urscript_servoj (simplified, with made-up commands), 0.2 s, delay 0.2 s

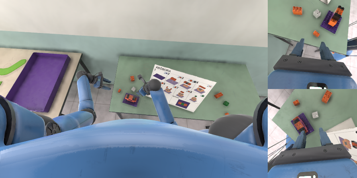R joints -20 -9 116 11 -88 152, 414 -49 142, 25 29 -92, 76 -65 0, 47. L joints 20 12 74 42 -99 74, 488 209 85, 3 -69 -73, -100 -4 -1, 55. Torso joints 728. Base. Camera 90 0 891, 41 0 -91, 0 -100 0
right: servoj([-0.3532, -0.1504, 2.0287, 0.1876, -1.5314, 2.6545])
right: rq_move(128)
left: servoj([0.3498, 0.2132, 1.2916, 0.7245, -1.7313, 1.2904])
left: rq_move(105)
set_torso([0.728])
set_base([0.000, 0.000, 0.0000])

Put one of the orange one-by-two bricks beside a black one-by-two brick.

right: servoj([-0.0613, -0.3170, 2.1900, 0.2685, -1.3130, 2.6909])
left: servoj([0.1566, 0.3129, 1.1169, 0.6073, -1.7881, 1.0618])
